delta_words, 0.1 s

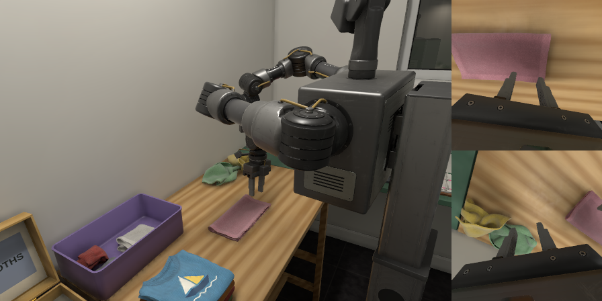R 90 489 1253, 1 100 -1, 22 -1 -98, 41. L 95 579 1014, -5 100 -7, 72 8 69, 42. Base. Camera 662, -2 37 93, 100 4 0

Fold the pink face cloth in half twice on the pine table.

R left 15 up 6 away 21 cw 4 L right 4 down 12 away 14 ccw 5 tipleft 1
